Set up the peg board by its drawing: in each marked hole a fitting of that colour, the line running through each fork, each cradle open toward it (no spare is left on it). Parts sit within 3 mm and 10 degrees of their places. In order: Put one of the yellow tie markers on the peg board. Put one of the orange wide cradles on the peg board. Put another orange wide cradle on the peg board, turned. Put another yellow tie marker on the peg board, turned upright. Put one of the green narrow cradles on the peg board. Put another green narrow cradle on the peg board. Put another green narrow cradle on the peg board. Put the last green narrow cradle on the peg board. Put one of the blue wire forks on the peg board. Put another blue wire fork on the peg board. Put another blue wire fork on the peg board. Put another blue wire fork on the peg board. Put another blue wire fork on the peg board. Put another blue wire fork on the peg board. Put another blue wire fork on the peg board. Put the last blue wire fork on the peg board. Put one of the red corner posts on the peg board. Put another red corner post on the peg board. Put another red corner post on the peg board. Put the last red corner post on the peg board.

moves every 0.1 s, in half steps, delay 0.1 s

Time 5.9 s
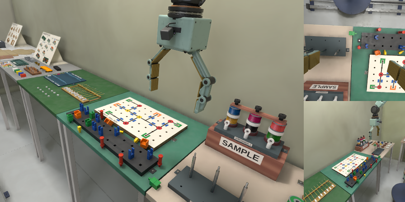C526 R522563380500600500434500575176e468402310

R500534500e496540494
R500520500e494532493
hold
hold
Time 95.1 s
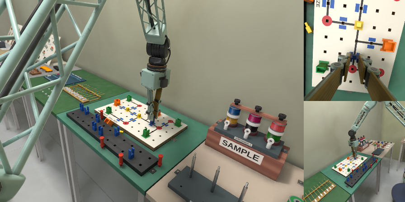C526 R511618455500600500568500573021e482447380

hold
R500506500
R500502500
R500500500
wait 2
R500500500500500500513
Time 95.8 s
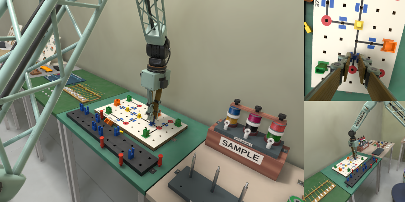C526 R511619455500600500568500573021e482448380

hold
hold
hold
hold
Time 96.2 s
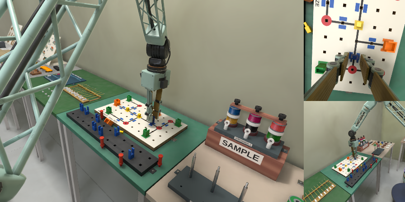C526 R511619455500600500568500573034e482448380

hold
hold
hold
R500498500
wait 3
R500488500
R500474500
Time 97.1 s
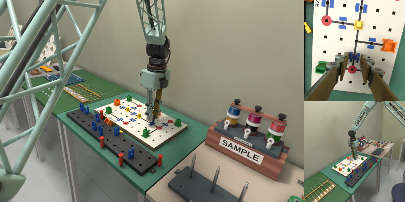C526 R511619455500600500568500573034e482448380

R498464499
R497466497
R489478491
R475490483
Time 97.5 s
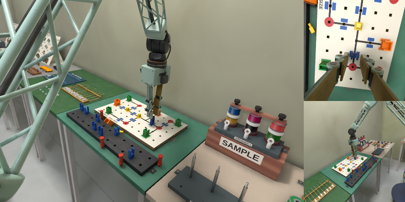C526 R511613455500600500568500573034e481444377

R451500468
R430500455
R418498443
R414498441
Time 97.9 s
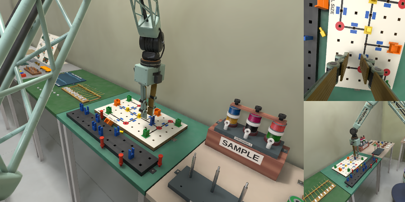C526 R502612448500600500568499573034e475440373

R412500440
R412500440
R416500442
R423500447
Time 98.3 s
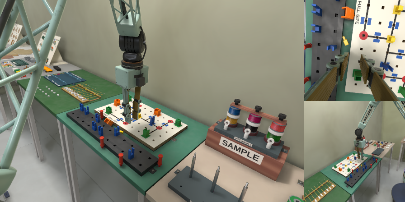C526 R484611436501600501568498573034e465432366

R440504461
R461510474
R483524488
R495534496
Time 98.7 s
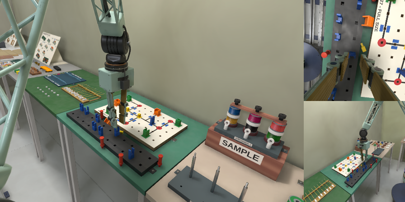C526 R470613427501600501568498573034e458430364

R500534500
R500524500
R500510500
hold
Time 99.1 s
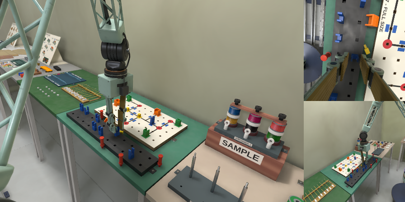C526 R470619427500600500568500573034e459433368

hold
R500500500
R500502500500500500477
hold
hold
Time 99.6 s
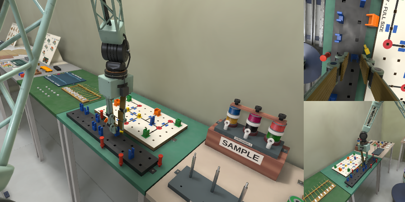C526 R470619427500600500568500573032e459433368

hold
hold
hold
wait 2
R500484500
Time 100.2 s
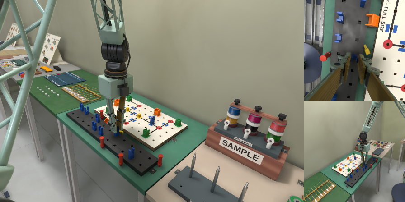C526 R470619427500600500568500573021e459433368

R501464503
R499436513
R498422530
R497432553
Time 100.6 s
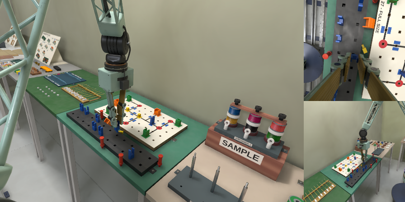C526 R470610429500600501568499573021e458429363

R497456577
R497482592
R496498596
R496514594
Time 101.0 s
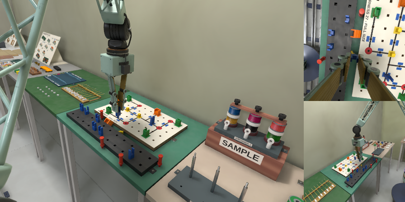C526 R469601444500600498568501573021e456430364

R497530588
R497548566
R497558542
R498552521
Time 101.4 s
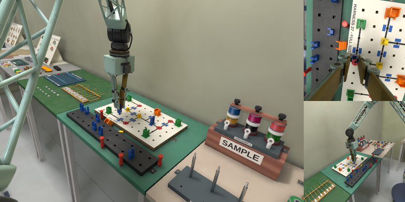C526 R469608460500600498568502573021e456439377

R501534507
R501518498
R501506498
hold
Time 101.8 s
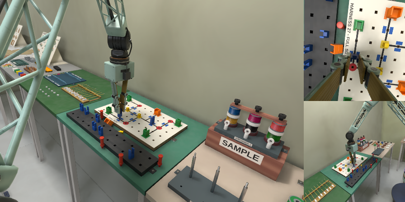C526 R468615462500600500568500573021e457443382

hold
R500502500
R500508500
R500512500
R500512500
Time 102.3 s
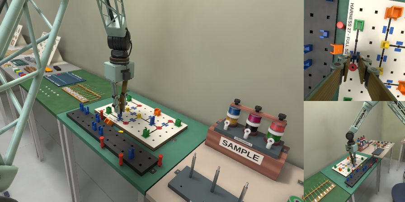C526 R469615462500600500568500573021e457444382

R500510500
R500512500
R500516500
R500516500
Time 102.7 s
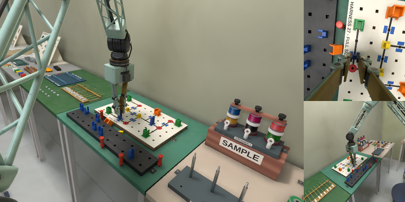C526 R469617462500600500568500573021e457445384

R500516500
R500518500
hold
R500506500
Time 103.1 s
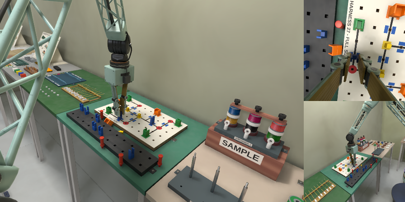C526 R469619462500600500568500573021e457446385

R500500500
hold
R500498500
hold
hold
R500498500500500500513
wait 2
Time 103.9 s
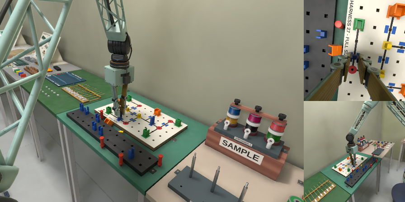C526 R469619462500600500568500573021e457446385

hold
hold
hold
R500488500
R498474499
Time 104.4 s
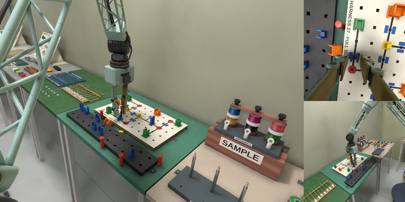C526 R469619462500600500568500573034e457446385

R498462499
R497464501
R488476503
R472492505
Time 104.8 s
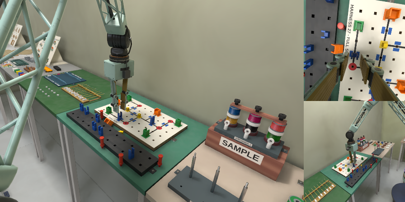C526 R468611462500600500568500573034e456442380

R445502511
R421502516
R407500519
R404500520
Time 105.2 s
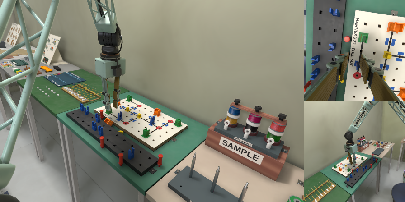C526 R455611465501600500568500573034e450442382

R403500519
R402500521
R406500521
R413500519
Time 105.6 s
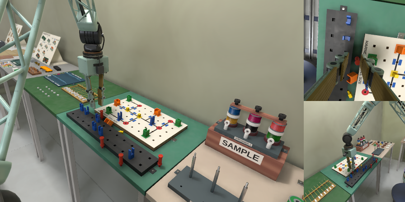C526 R435611469501600500568499573034e439444384

R434504513
R457510508
R482522505
R495534502
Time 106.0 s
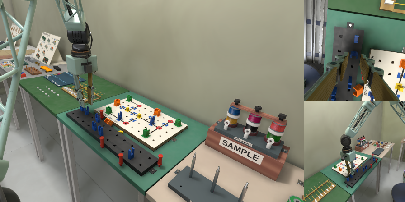C526 R423613471501600500568499573034e430446386

R500534500
R500524500
R501512498
hold
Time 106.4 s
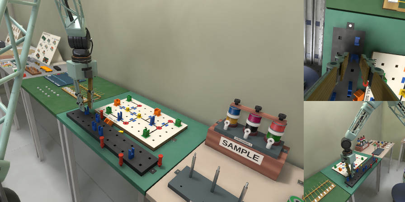C526 R422619471500600500568500573034e430449389

hold
hold
R500500500500500500477
hold
hold
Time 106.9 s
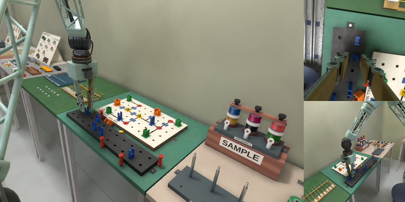C526 R423619471500600500568500573034e430450389

hold
hold
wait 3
R500486500
R502466501
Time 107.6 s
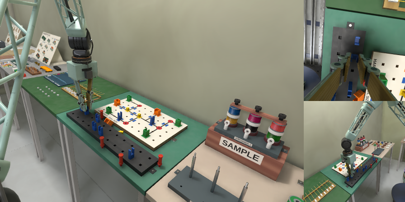C526 R423619471500600500568500573021e430450389

R512436507
R528420516
R555430530
R578456542
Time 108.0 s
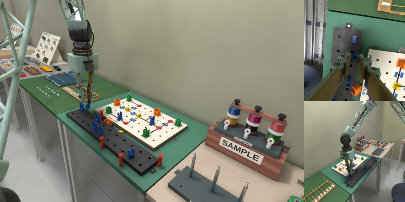C526 R426605473500600501568499573021e434444384

R592480550
R597492553
R597502553
R597506553
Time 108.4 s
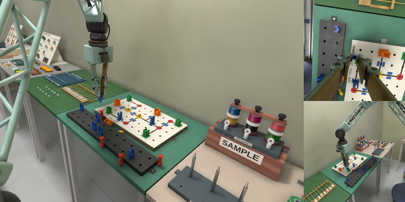C526 R445601483499600499568501573021e445449389

R593514551
R588528549
R566548535
R542558523
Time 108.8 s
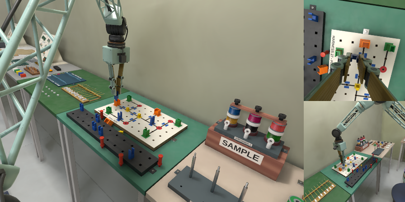C526 R462604493499600499568502573021e453455395

R521554511
R507536503
hold
R498504499
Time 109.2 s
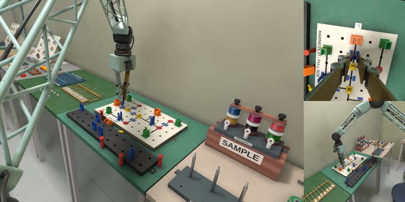C526 R468614496500600500568500573021e456461400

hold
R500502500
hold
hold
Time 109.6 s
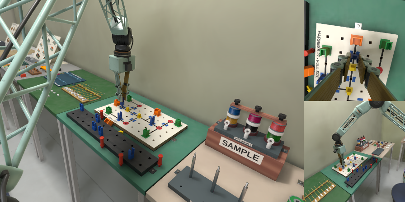C526 R467614496500600500568500573021e456461400

R500502500
R500508500
R500512500
R500512500
R500510500
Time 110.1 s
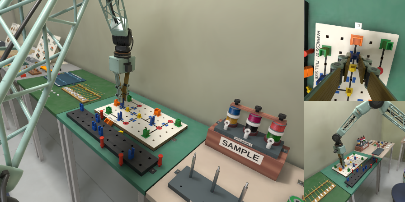C526 R467616496500600500568500573021e456462401

R500512500
R500516500
R500516500
R500518500
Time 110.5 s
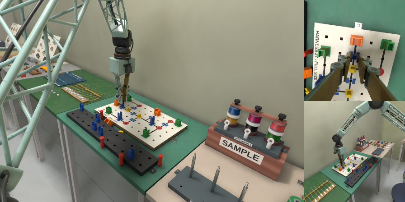C526 R467617496500600500568500573021e456463401

R500520500
R500514500
R500504500
R498500499
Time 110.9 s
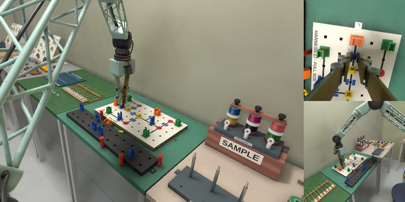C526 R467619496500600500568500573021e456464402

hold
hold
R500498500499500502510
R500498500499500502509
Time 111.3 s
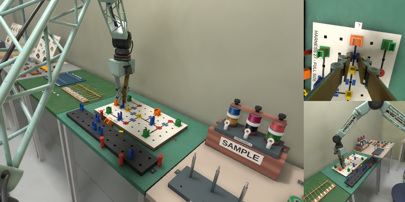C526 R467619496500600500568500573021e456464402

hold
hold
hold
hold
R500488500
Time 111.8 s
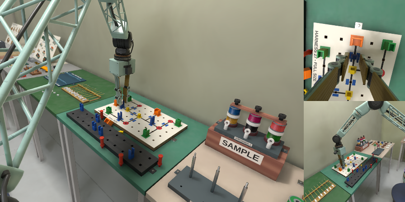C526 R467619496500600500568500573030e456464402

R500476500
R501464498
R498464499
R488476497
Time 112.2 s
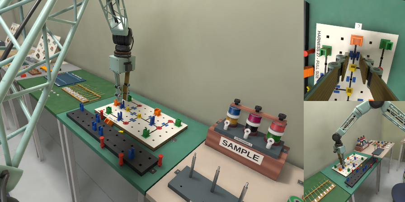C526 R467614496500600500568500573030e456461400

R471492492
R445502485
R424500478
R411498475
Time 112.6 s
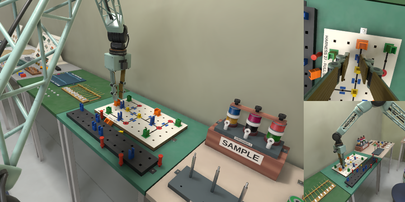C526 R459612493500600500568500573030e453459398

R407500473
R404500474
R404500474
R405498472
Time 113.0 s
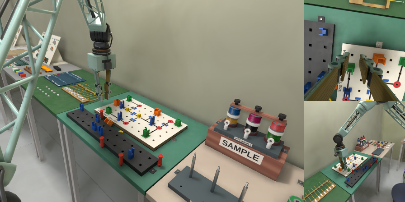C526 R437612487501600500568499573030e439454394

R407500473
R411502475
R417500475
R436502481
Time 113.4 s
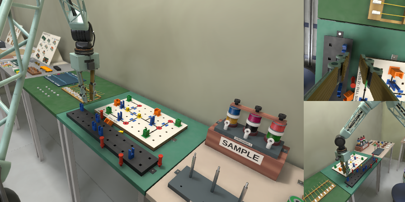C526 R421612482501600501568499573030e431452392

R460508487
R481524494
R494536498
R502536501
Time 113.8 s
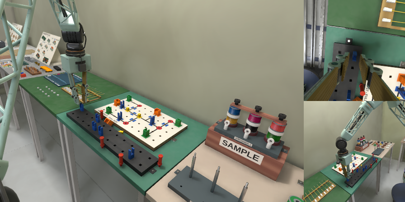C526 R413615480501600500568499573030e425452391

R502526501
R500512500
hold
hold
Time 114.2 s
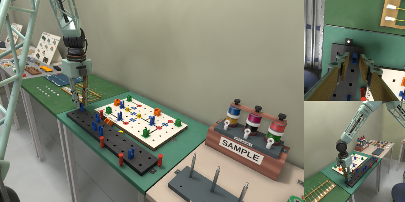C526 R413620480500600500568500573030e425455394

hold
R499500502500500500470
hold
R500500500
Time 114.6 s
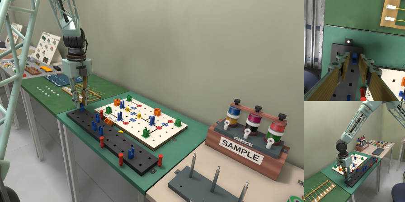C526 R413619480500600500568500573022e425455394

hold
hold
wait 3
R500484500
R502466501
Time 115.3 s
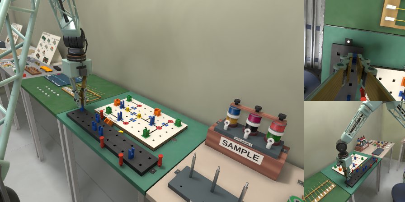C526 R413619480500600500568500573011e425455394

R515436505
R534422508
R566430513
R592456520
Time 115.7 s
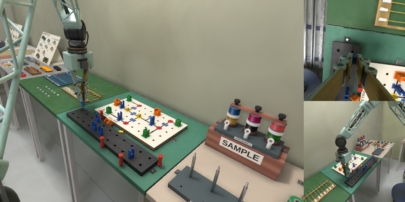C526 R416608481500600501568500573011e427449389

R609484525
R613494527
R614502528
R613502525
